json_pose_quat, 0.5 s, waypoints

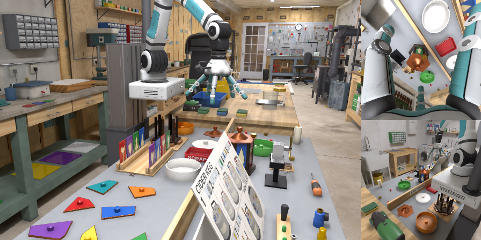R 439 -276 341, 0 0 -100, 0 100 0, 158, tips 0 -90 147, 113 -36 129, 53 73 147, -53 73 147, -113 -36 129. Base. Camera 645 -1426 554, -29 92 -26, 95 30 1
{"arm": {"position": [0.439, -0.276, 0.341], "rotation": [0.001, 0.000, -1.000, 0.000], "gripper": 0.158, "thumb": [0.000, -0.090, 0.147], "index": [0.113, -0.036, 0.129], "middle": [0.053, 0.073, 0.147], "ring": [-0.053, 0.073, 0.147], "little": [-0.113, -0.036, 0.129]}, "base": [0.000, 0.000, 0.000]}

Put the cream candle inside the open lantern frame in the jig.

{"arm": {"position": [0.463, -0.241, 0.330], "rotation": [-0.006, -0.027, -1.000, -0.008], "gripper": 0.146, "thumb": [0.000, -0.080, 0.147], "index": [0.113, -0.036, 0.130], "middle": [0.047, 0.064, 0.147], "ring": [-0.047, 0.064, 0.147], "little": [-0.113, -0.036, 0.130]}}
